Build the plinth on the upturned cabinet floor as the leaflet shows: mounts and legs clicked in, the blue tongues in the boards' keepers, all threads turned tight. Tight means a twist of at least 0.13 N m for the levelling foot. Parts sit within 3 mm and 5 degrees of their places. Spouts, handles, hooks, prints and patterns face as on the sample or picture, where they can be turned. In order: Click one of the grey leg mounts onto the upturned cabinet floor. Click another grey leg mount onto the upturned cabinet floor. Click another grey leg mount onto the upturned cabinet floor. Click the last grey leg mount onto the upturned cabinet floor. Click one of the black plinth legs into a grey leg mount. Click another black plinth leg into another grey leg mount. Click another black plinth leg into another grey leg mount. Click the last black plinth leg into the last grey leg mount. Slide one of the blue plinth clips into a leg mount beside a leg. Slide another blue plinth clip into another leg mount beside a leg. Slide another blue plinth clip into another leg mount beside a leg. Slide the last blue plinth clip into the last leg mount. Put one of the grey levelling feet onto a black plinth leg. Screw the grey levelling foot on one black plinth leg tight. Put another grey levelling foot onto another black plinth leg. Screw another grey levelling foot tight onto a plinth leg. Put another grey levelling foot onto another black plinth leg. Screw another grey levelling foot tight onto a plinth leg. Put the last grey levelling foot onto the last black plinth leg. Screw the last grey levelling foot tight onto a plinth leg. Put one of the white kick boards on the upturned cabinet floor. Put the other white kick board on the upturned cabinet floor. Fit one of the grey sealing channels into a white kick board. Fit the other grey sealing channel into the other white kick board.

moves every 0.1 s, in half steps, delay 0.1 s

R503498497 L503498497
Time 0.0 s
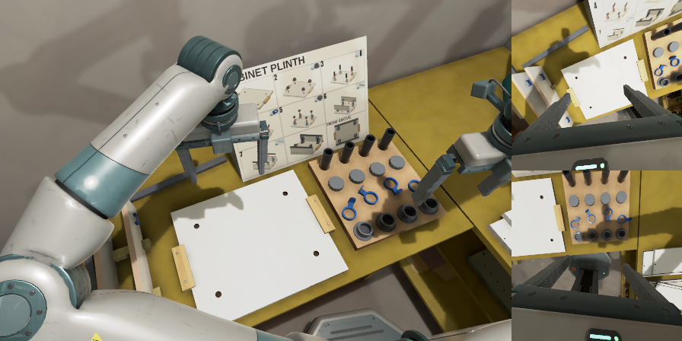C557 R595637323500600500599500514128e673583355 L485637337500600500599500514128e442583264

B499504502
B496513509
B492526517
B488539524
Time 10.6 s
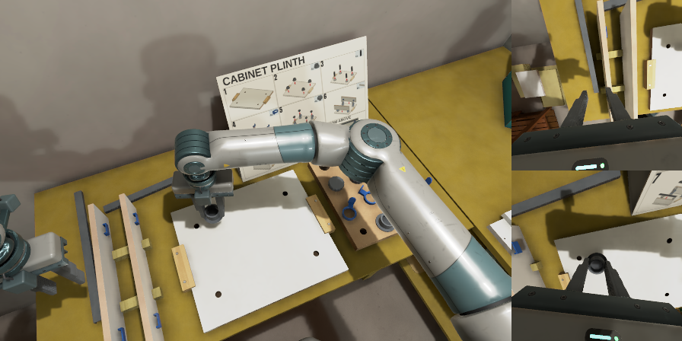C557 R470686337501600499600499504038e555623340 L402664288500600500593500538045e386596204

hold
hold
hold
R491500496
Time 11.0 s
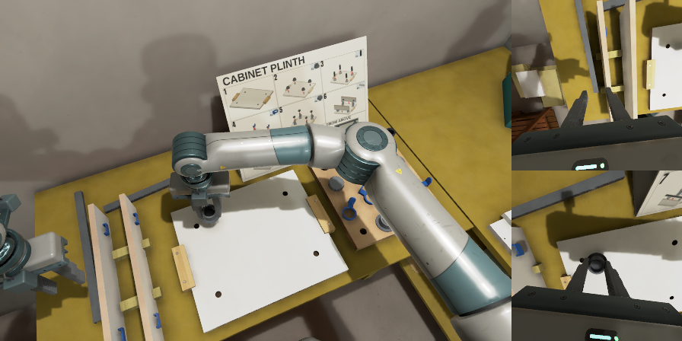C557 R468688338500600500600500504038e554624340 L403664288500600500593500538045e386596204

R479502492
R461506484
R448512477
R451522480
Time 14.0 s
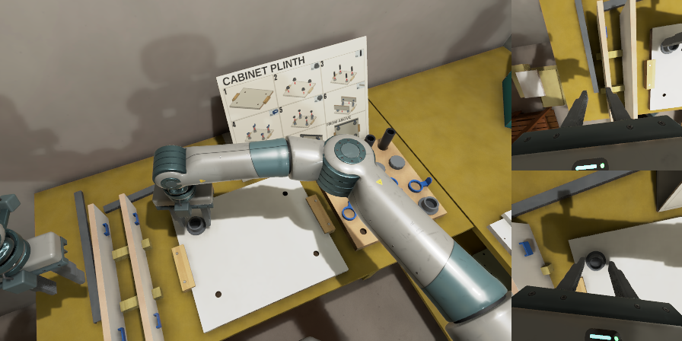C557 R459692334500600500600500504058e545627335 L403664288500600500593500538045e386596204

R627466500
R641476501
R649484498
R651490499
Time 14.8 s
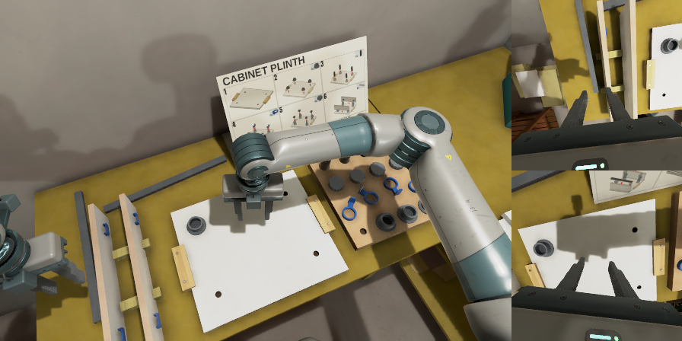C557 R503684334499600500600501504058e591623350 L403664288500600500593500538045e386596204

R653492499e645494500
R651492499
R651492499
R651494499
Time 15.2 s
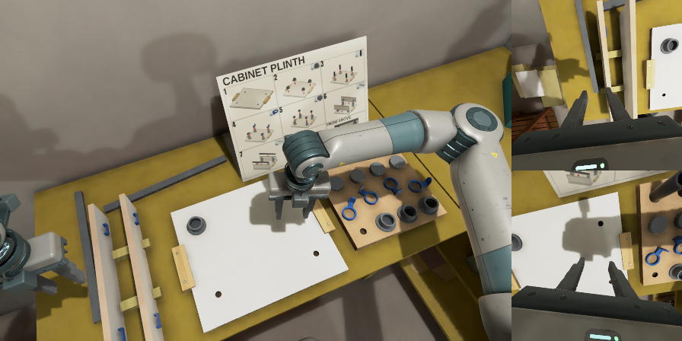C557 R525683335499600500600501504058e609622350 L403664288500600500593500538045e386596204

R651494499
R651494499
R651492499e646500445
R651494499
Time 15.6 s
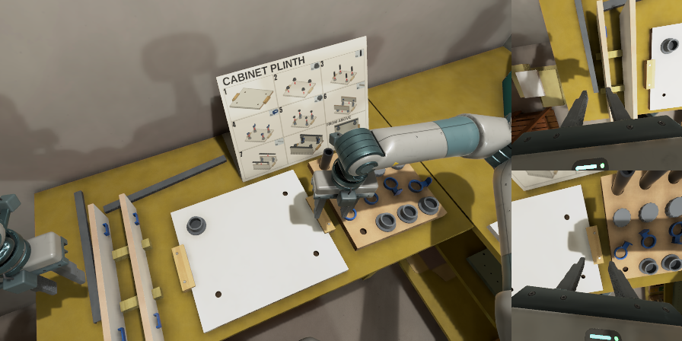C557 R549682335499600500600501504058e634623345 L403664288500600500593500538045e386596204

R649496498
R646504498
R627514498
R602524499
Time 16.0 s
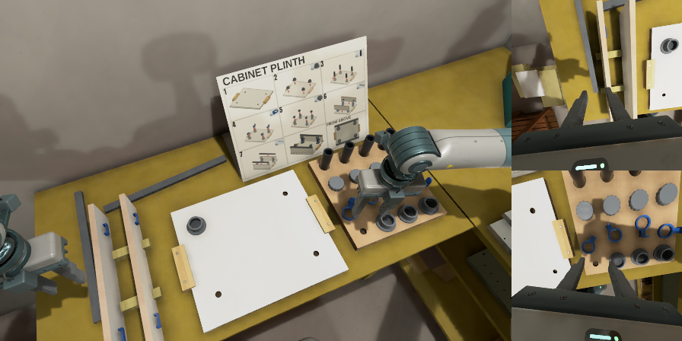C557 R574682335499600500600501504058e658624333 L403664288500600500593500538045e386596204

R566530497
R535532499
R513522499
R504512499
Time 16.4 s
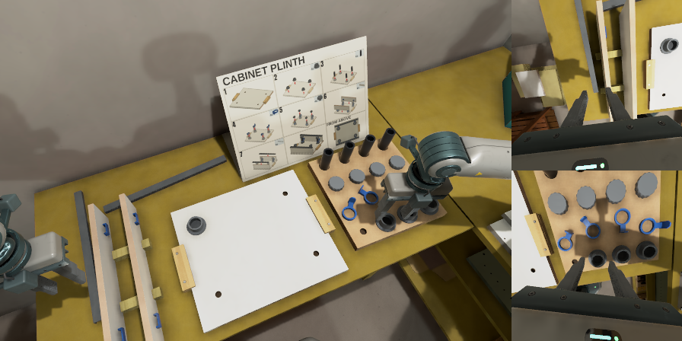C557 R587686335499600500600501504058e671627323 L403664288500600500593500538045e386596204

hold
hold
hold
R500508498
R500516498
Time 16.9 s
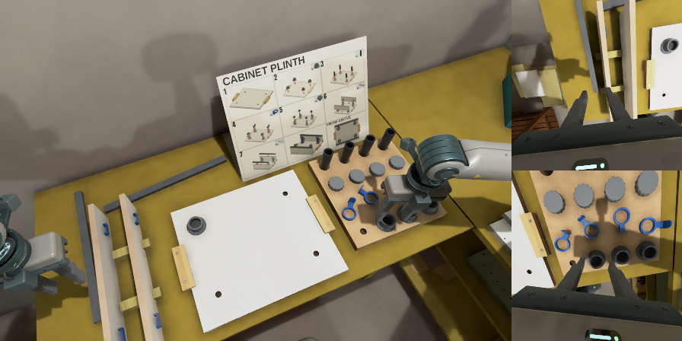C557 R587688335500600500600500504058e671628323 L403664288500600500593500538045e386596204

R500528498
R500536498e498508502
R500536498502500500500
R500528498
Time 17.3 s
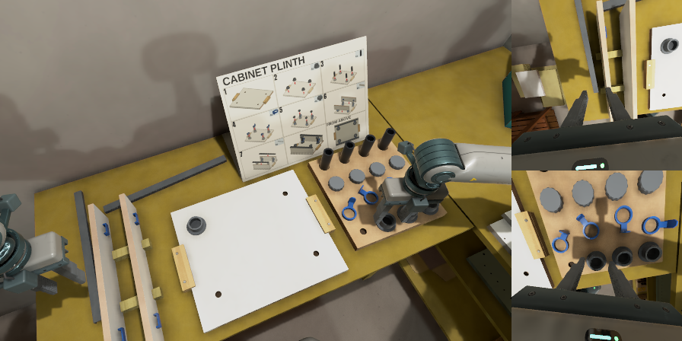C557 R587692335500600499600500504058e671629323 L403664288500600500593500538045e386596204

R500516498
hold
hold
R500500498500500500460
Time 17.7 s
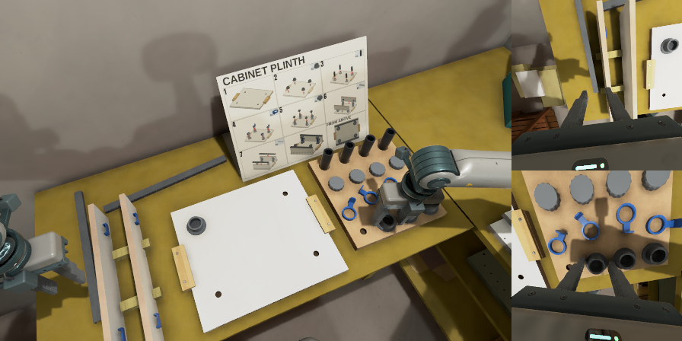C557 R587696335500600500600500504058e671630323 L403664288500600500593500538045e386596204

R500500498500500500460
R500498498500500500460
R500498498500500500490
R500498498500500500490
R500498498500500500490
hold
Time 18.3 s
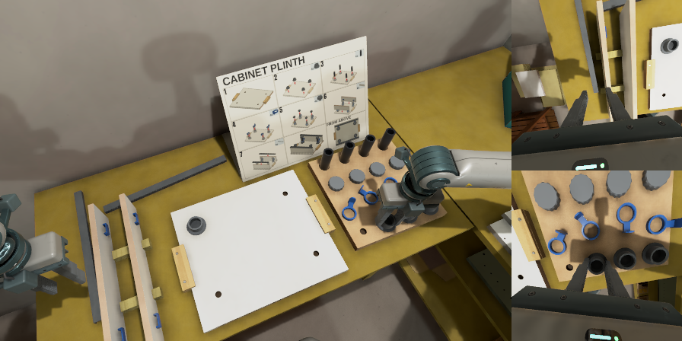C557 R587696335500600500600500504037e671630323 L403664288500600500593500538045e386596204

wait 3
R502488498
R498474498
R484460490
R463454482
R431458469
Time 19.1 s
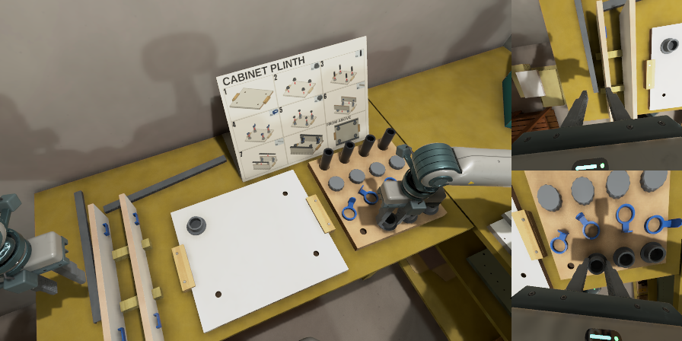C557 R587693335500600500600500504037e671629323 L403664288500600500593500538045e386596204

R402464459
R382474451e377480583
R373482445
R371488444
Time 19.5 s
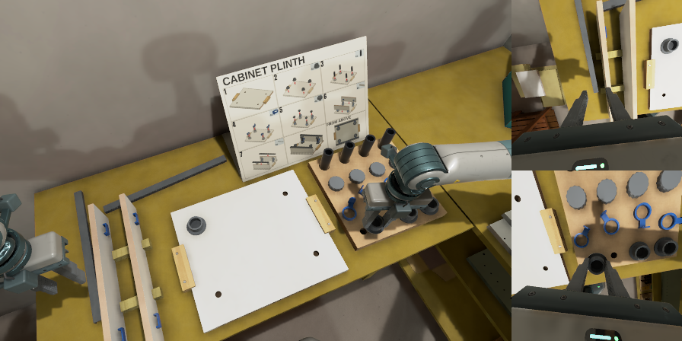C557 R573687329500600500600500504037e657626334 L403664288500600500593500538045e386596204

R371492442
R371494442
R369494442e337492546
R369494442e334486533
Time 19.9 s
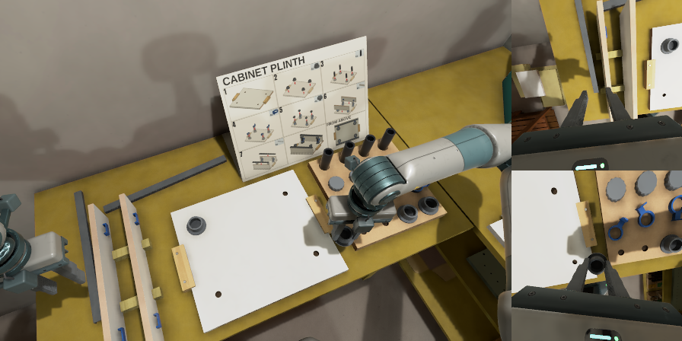C557 R551685320501600500600499504037e631624345 L403664288500600500593500538045e386596204

R369494444
R371496444
R371494444
R371494444
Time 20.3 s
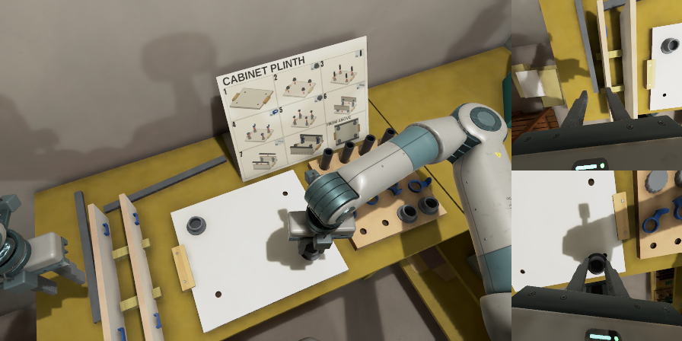C557 R529685311501600500600499504037e604622350 L403664288500600500593500538045e386596204

R371494444
R373496445e358492476
R373500445
R380506446
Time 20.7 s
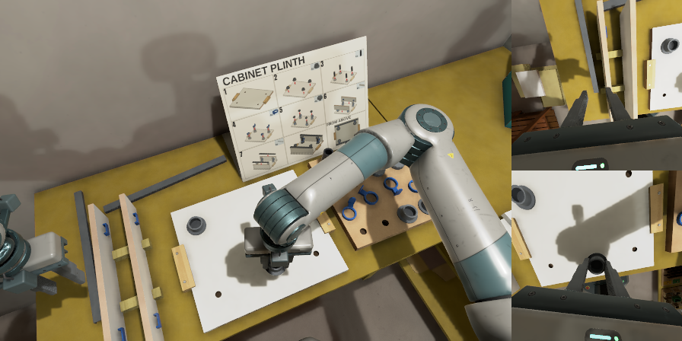C557 R505684301501600500600499504037e573620347 L403664288500600500593500538045e386596204

R391512453
R422520463
R452522478
R478516489
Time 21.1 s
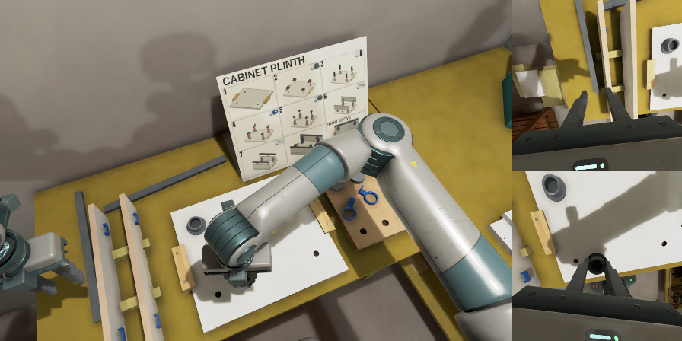C557 R489686295501600500600499504037e559621342 L403664288500600500593500538045e386596204

hold
R498502498
hold
hold
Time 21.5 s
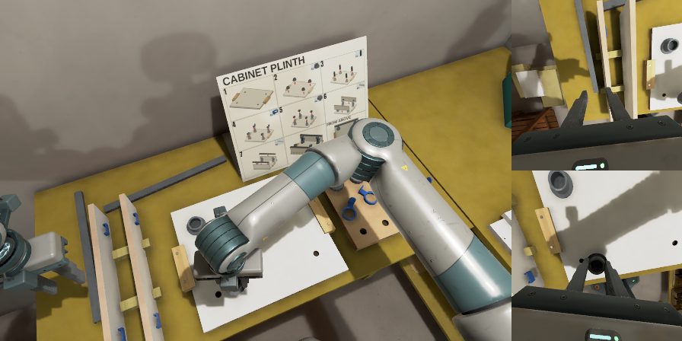C557 R486688293500600500600500504037e556623341 L403664288500600500593500538045e386595204

hold
R493498494
R480500490
R461504482
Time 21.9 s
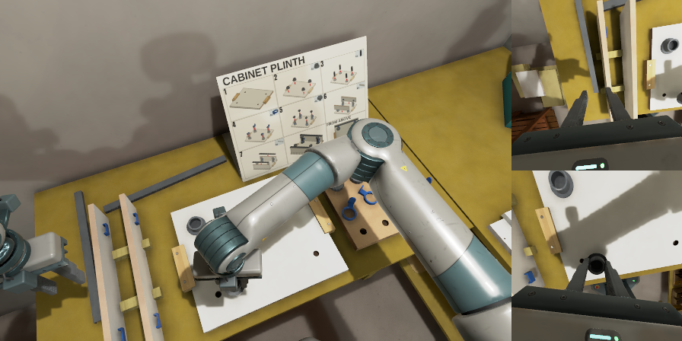C557 R486688293500600500600500504037e556623341 L403664288500600500593500538045e386596204

R450512477
R453522480
R464528484
R481530492
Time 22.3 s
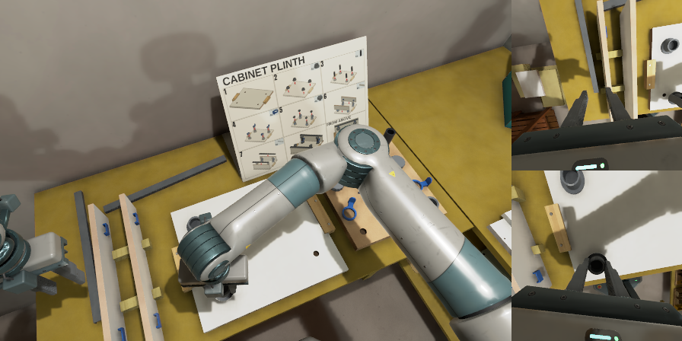C557 R479690290501600500600499504037e549624338 L403664288500600500593500538045e386596204

R493530494
R498530498
R500530498
R502534498
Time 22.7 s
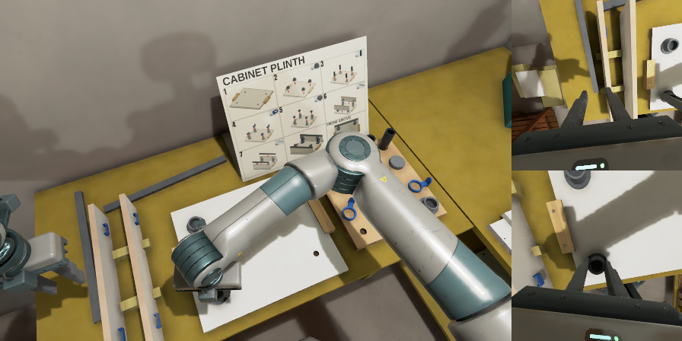C557 R476695289500600500600500504037e546627336 L403664288500600500593500538045e386595204

R502538498
R502540498
R502546498
R502548498
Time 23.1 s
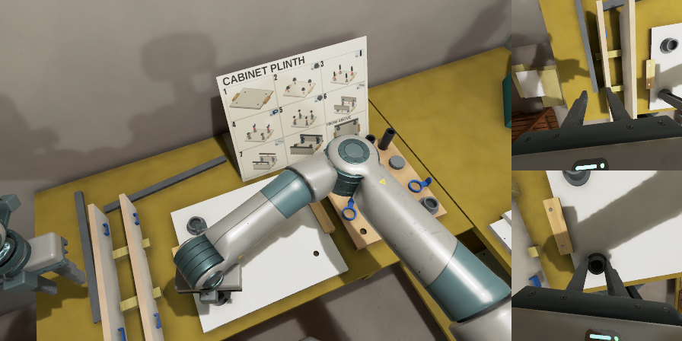C557 R476698289500600501600500503038e546629336 L403663288500600500593500537045e386595204

hold
hold
hold
R502524498
R502504498498500500521
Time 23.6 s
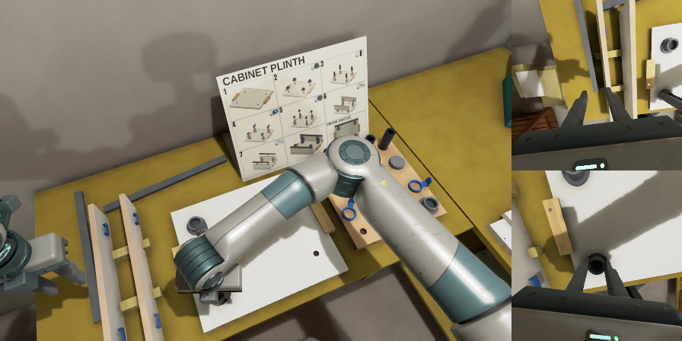C557 R476698289500600501600500503037e546629336 L403664288500600500593500538045e386596205

R502500498
hold
R513498499
R511496498
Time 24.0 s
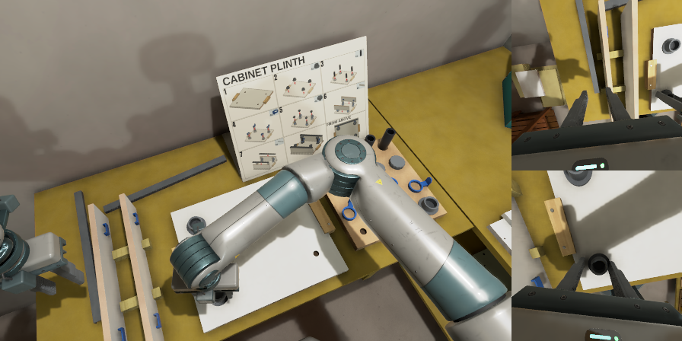C557 R475698289500600500600500503058e546629336 L402664288500600500593500538045e386596204

R506486499
R502472498
R510456502
R523446507
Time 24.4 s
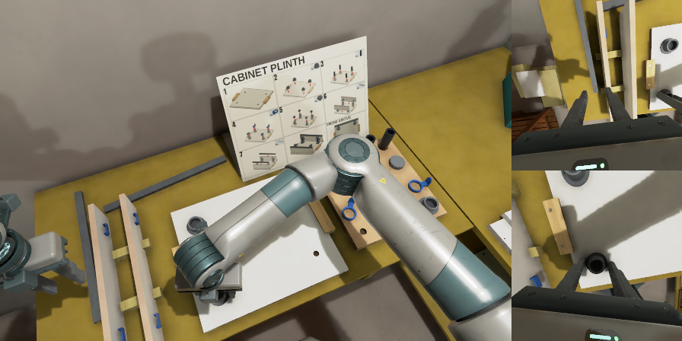C557 R476696289500600500600500503058e547627337 L403664288500600500593500538045e386596204

R555446520
R585454534
R613466544
R627476549
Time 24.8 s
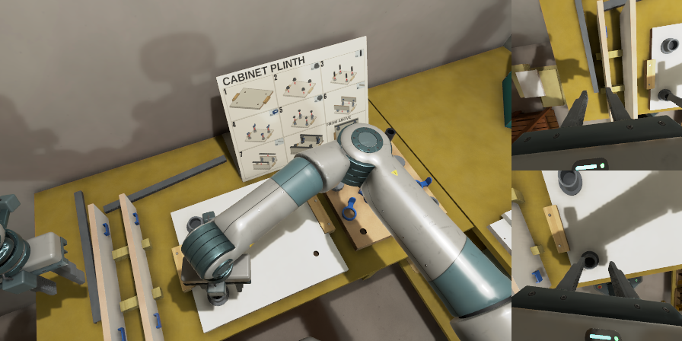C557 R483688292500600500600500503058e553623340 L403664288500600500593500538045e386595204

R635484551
R636490551
R636492551e645498530
R636492553e647496520
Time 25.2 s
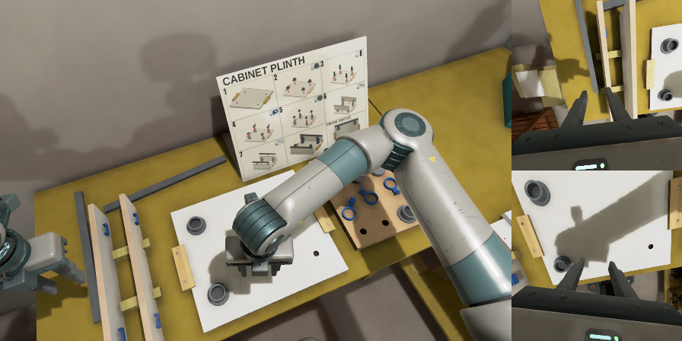C557 R503685301499600500600501503058e575622347 L403664288500600500593500538045e386596204

R636492553e654498514
R638492553e657498502
R638492551
R638494551
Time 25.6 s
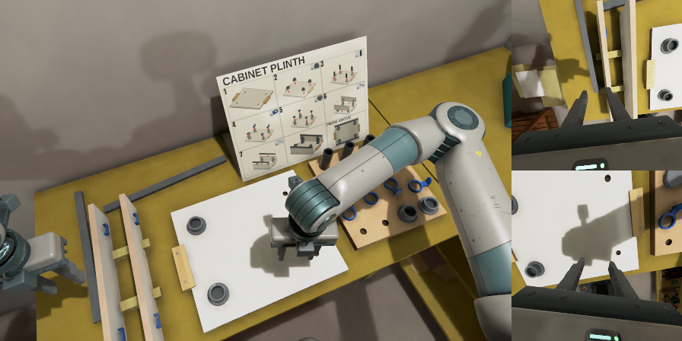C557 R525684310499600500600501503058e600621350 L403664288500600500593500538045e386595204

R636492553
R636494553
R636494553e664504450
R636492553
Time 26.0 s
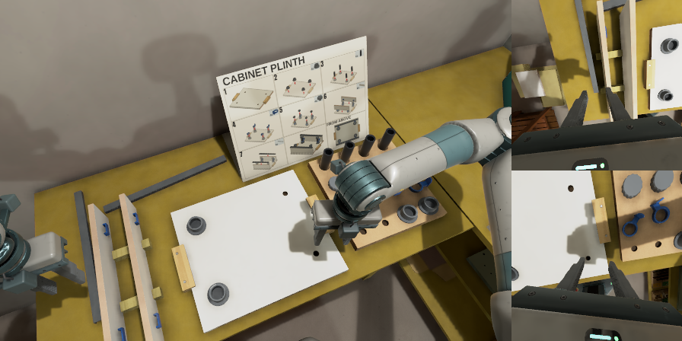C557 R547683318499600500600501503058e628623346 L403664288500600500593500538045e386596204

R636492551
R636492551
R636494551
R638494553e627506408
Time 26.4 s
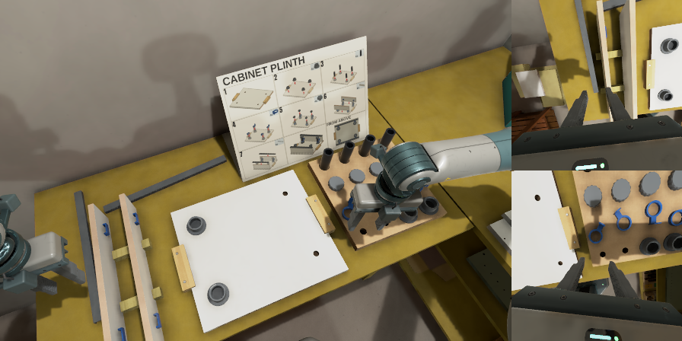C557 R569682327499600500600501503058e654624335 L403664288500600500593500538045e386596204

R636498553e616504406
R633504550
R614514542
R591524533
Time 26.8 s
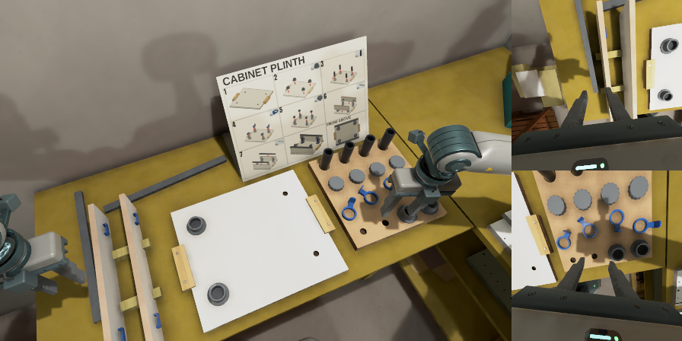C557 R591682336499600499600501503058e675625320 L403664288500600500593500538045e386596204

R557530522
R530532512
R512522502
R504512499
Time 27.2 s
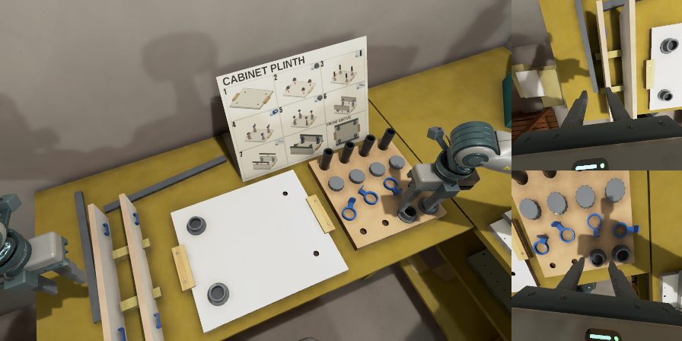C557 R603686341499600500600501503058e682627311 L403664288500600500593500538045e386596204

L500498498
hold
hold
R498506498
R498516498
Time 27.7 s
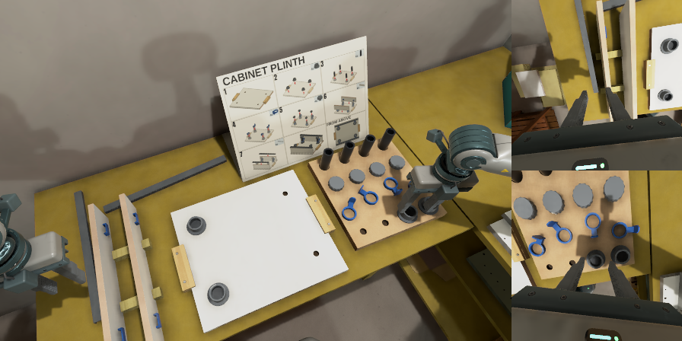C557 R604688341500600500600500503058e683628311 L403664288500600500593500538045e386596204

R498528498
R498536500
R500536500
R500528498
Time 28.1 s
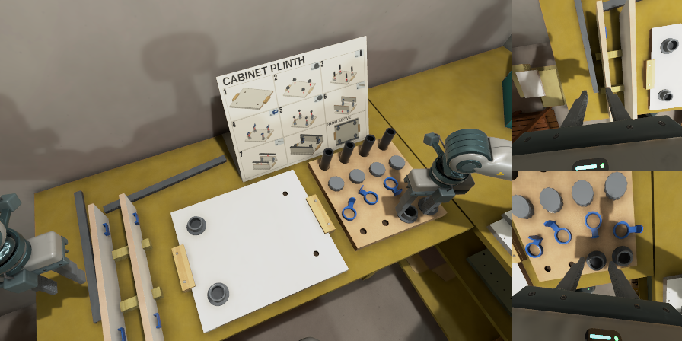C557 R603693341500600500600500503058e683629311 L403664288500600500593500538045e386596204

R500516498502498500500
hold
hold
R500500498500500500460
